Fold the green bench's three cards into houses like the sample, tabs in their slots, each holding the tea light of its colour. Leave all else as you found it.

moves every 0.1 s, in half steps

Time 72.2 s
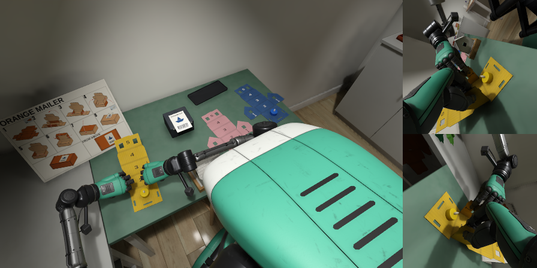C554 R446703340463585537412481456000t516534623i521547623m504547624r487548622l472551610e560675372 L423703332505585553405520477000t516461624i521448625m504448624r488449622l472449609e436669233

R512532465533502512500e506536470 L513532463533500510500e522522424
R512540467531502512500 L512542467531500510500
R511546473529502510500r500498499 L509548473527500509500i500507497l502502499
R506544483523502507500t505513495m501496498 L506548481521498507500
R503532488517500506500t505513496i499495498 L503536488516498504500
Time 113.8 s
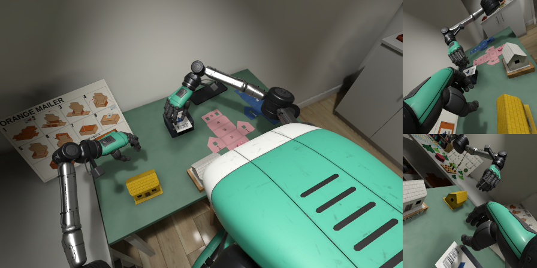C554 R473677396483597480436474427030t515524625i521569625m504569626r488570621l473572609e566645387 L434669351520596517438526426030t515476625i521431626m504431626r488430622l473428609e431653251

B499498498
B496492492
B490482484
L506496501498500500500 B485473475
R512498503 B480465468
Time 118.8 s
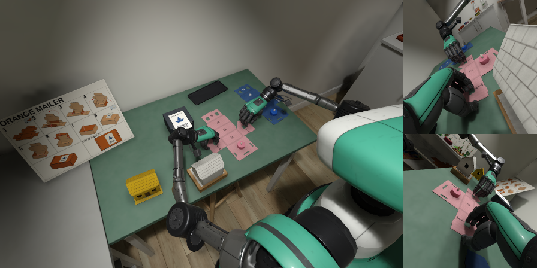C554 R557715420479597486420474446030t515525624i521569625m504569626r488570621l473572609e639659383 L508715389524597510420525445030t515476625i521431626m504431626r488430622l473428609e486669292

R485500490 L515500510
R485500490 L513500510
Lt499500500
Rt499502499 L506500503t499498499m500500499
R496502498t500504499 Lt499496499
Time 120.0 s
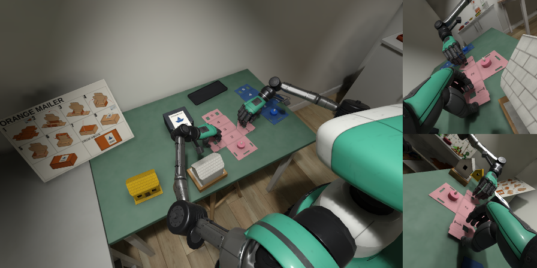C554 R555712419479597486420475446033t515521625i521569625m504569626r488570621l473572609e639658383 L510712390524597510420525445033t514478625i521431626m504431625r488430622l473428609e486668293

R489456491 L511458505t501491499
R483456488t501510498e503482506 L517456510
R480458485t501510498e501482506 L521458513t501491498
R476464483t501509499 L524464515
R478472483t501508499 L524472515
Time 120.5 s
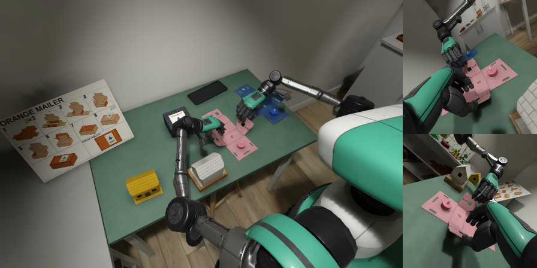C554 R551701416479597486420475446028t514526624i521569625m504569626r488570621l473572609e640654385 L514702393524597510421525445029t514474624i521431626m504431625r488430622l473428609e486665295

R480480485 L521480513t501494499
R487488490 L515486510
R496486498t502502500 L504488500t501498500
R512486503 L493488491t501500500e487494488
R537500511t501497501 L478500469t500504501e478502467
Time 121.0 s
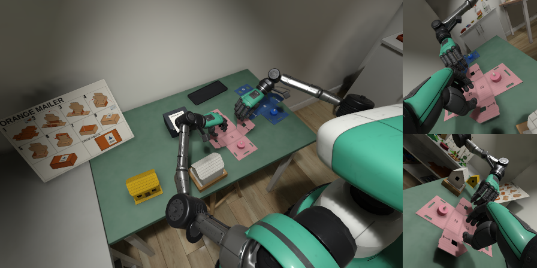C554 R549697415479597486420474446023t515531623i521569625m504569626r488570621l473572609e641653385 L516698394524597510420525445024t515469623i521431626m504431625r488430622l473428609e485664296

R557524511t500494501 L468522452t500506501e474512450
R557548515 L463546453e484520452
R540560517 L468558468
R521562513t500498500 L481562488
R502558502 L496558500
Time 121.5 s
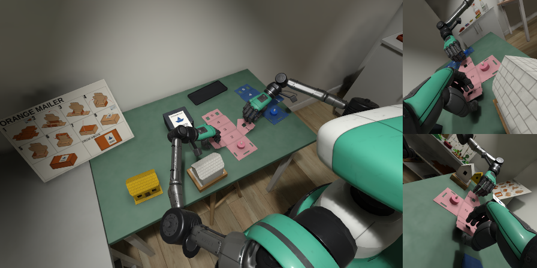C554 R560708419478597485420474446029t515525624i521569625m504569626r488570621l473572609e645657383 L508709385524596510421526445030t515475624i521431626m504431625r488430622l473428609e482668287

R479534487 L522534515500500500500
R465512475 L537512523
R470498478 L530498520
L513498508
hold
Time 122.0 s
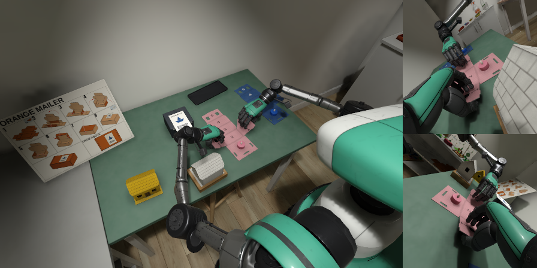C554 R555713415479597486420474446030t515524624i521569625m504569626r488570621l473572609e642659382 L514713389524597510421526445030t515475624i521431626m504431625r488430622l473428609e486670291

hold
R495486495498500498500t500502500i500498500m500496499r500498500l500498500e500488504 L506486503t500498500i500505499m500502500r500503500l500503500
R487474492497500496500t500504500i500495500m500494499r500496500l500495500 L513474508500500502500t500496500i500507499m500504500r500506500l500505500
R481464488495502493500t500504500m500494500 L521466513498502502500t500496500l500505500
R480468485493502493500t500504500i500495500m500495500r500496500l500495500 L522470515496502501500t500496500i500504500m500504500r500506500l500505500
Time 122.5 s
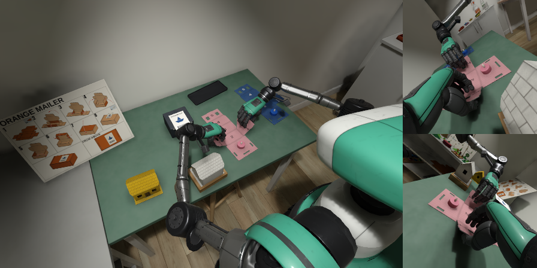C554 R553709414481597484419475447022t515527624i521565625m504564625r488567621l473568609e641657384 L516709390523597509420525445022t515472624i521437625m504434625r488435622l472432609e486668292

R480470485493500491500t500504500i500495500m500495500r500496500l500495500 L524470517492502499500t500496500i500503500m500504500r500506500l500505500
R478478485491500491500t500504500i500495500m500495500r500496500l499495500 L524476517490500497500t500496500i500503500m500504500r500506500l500505500
R476482483491500493500t500504500i500495500m500495500r500496500l499495500 L524480515489500495500t500496500i500504500m500504500r500506500l500505500
R476488483491500493500t500499500i500495500m500495500r500496500l500495500 L523488513491500495500t500501500i500504500m500504500r500506500l500505500
R478490485493500493500i500495500m500495500r500496500l500494500 L523490513493500495500i500504500m500504500r500506500l500505500
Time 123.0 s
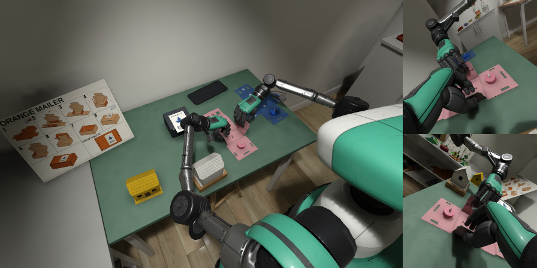C554 R548703410488596477417477449011t515531624i521558625m504557625r488561621l472560609e636655385 L522704394526596501421523444013t515468624i521442625m504440625r488444622l472440609e489665300

R481494488493500495500i500495500m500495500r500496500l500494500 L521494513492500497500i500504500m500504500r500505499l500505500
R489498491i500495500m500495500r500496500l500495500 Li500504500m500504500l500506500
R497498496500498500500t500504499i500499499m500500499r500493500l500495500 L506498503500500500500i500504500m500504500
R502496496509496507500t500510498i500498498m500500499r500492500 L505498493509494507500i500504500m500505500r500501500
R505492493518492514500t501515496i499496497m500499498 L510494487519490512500i500503500m500505500e467512456
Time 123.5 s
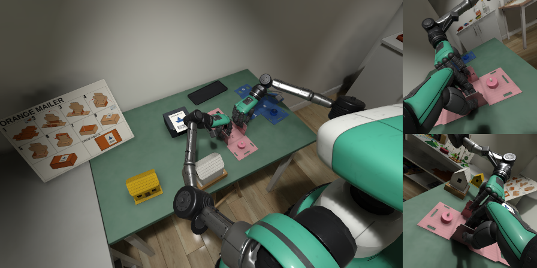C554 R545702408489596475418477448005t515532624i521552624m504552625r488553621l472552610e634655385 L525703395526597501421522442009t515471624i521448625m504446625r488449621l472447609e490665301

R507492491524490517500t501516495i499494497m500497498 L512492481524488517500t500495500i500501500m500499500r500502500l500502500
R507490491524488517500r500498499e537494496 L512492481524488517500t500490498i500502499m500499499
R509492493524488519500i500494498m500497499r500497499l500499500 L514494484524488517500t501484495i499505497m500500498
R509496493522488519500l500498500 L514496484522488519500t502483494i499506496m500503498l501501499
R511500493522488519500i500493498 L516500484522488519500t501486495i500504498m500502499r500502499
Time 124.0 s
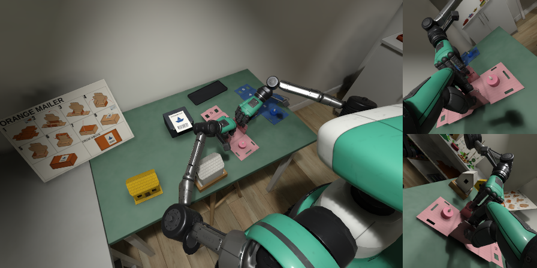C554 R546701406475597494427477435000t515538622i521551624m504551624r487550622l472551610e644655384 L527702392509597522424522439000t516464623i520451623m504448623r488449622l471448610e482667288

R511498493522488519500t501511497m501497499r501496498 L518500486522488519500t501486496i500506498m500503500l501502499
R511500493522488521500 L518500486522488519500t501487496m500502500r501503498
R511502493522488521500t501512496i499493498m500496499 L518502486522488519500
R515506492522490521500 L520506484522488521500
R518510488521492523500 L522510485522490521500t501486495r500502499
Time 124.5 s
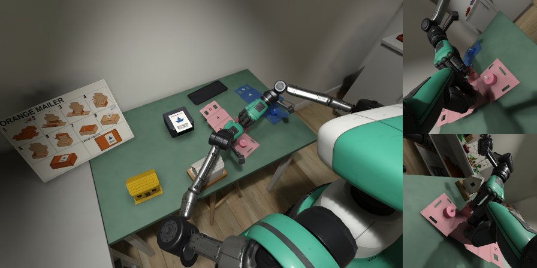C554 R549701405459591508438479424000t516538623i521550625m504550625r487550622l472550610e653657381 L531702389490591540426520436000t516464623i521452624m504450624r488449621l471448609e480670281

R522516483521494523500i499493497l500499500 L525516481521494523500
R527522479521498523500 L525522477521496523500m500502499
R527526475521500523500e560496471 L527526475523498523500
R527532475521500523500 L525532475521498523500
R525542479519500523500 L521540478521498523500l502502500
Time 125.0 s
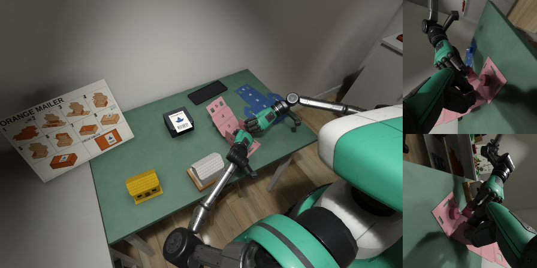C554 R554704400441577524445483419000t514537623i520550624m504550625r487549621l471550610e667657374 L537706383472577557424518438000t513464623i521452624m504450624r488449621l471448609e484678274

R522548485517500522500r500498499l503498499 L518542484519498523500
R515548492512500518500 L511542491514498518500t505487496
R507536495509500511500 L506532497511500511500l500503499
R504524499503502504500 L502518496505500505500i499507497
Rt505513496l500497499 L500508498l499503499
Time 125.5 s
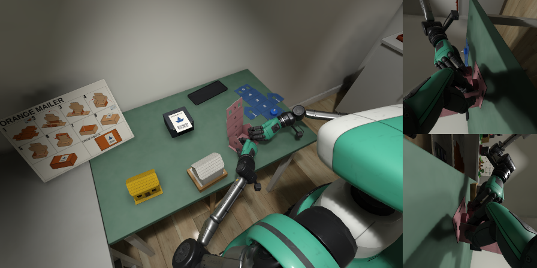C554 R557712397431565533447486416000t513537623i520550624m504550625r487549621l473551610e673659368 L541713381462565566422515440000t513464623i521452624m504450624r488450621l473448610e490685268

hold
Lt505486495l498503499
R500506502 Lt506486495
R502506500t506513496r501499500l500497499 L504504500500496500500
R504506497 L508506499500492500500
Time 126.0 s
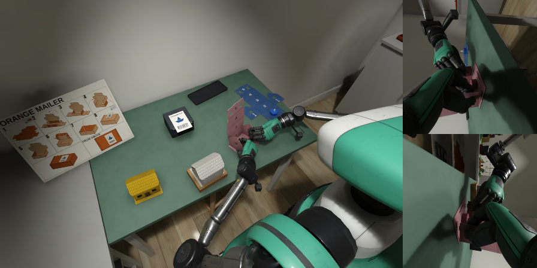C554 R558712397431564533447486417000t513537623i520550624m504550625r487549621l472551610e673659368 L541713380460565565422514439000t514464623i520452624m504450623r488450621l472448610e491685268

L508504499500494498500
Lr500501500
R502504500t507514495l499497499
Rl498497499 Lt506486495
Rt507517494i500492496m501496498 Lt507483494i500508497m500503499r500502499
R502506500t508525489i500487494m501494497r500498499 L500504498500500498500t508474489i499512494m500505497r501503499l498503499
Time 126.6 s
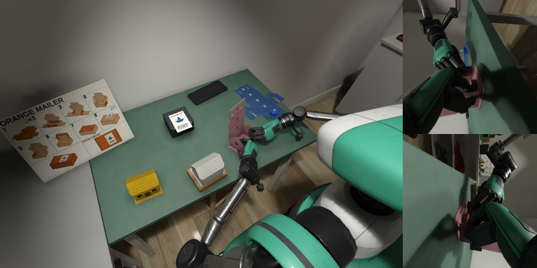C554 R558712397431564533447486417000t514537623i520549624m504549625r488549621l472551610e674658367 L542713380459565564423514437000t514464623i521452624m504450623r487450621l472448610e492687268

R502510498t508526488 L500508496500502498500t508473488i499513493
R502514498496500500500t508528488i498486494m501493497 L502512496t508472487i498514493m501506497
R504518497i494487494r500498499 L502512498i499515493r500502499
R502518498t507527488i495486493m500493496l499496499 L502512498
R502518500i497484492m500492495l500496498 L500514500t508473488m500507497r500501500l499504499
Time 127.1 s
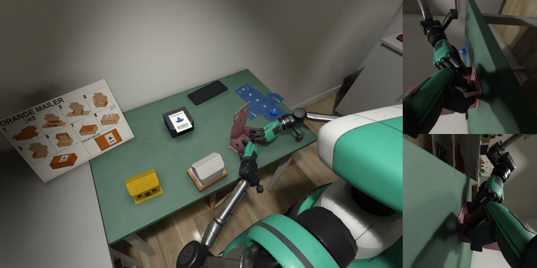C554 R559714396430564533447486416000t514538623i523549625m504549625r488547620l471551610e674659367 L542715380460564565423514438000t514463623i521452624m505451623r488452621l471448610e493687267

R502520500 L500516500
R502522502l502496498 L498516500
R502522502 L498518500
R502524502t505526488i497486493m500492496
L498518502
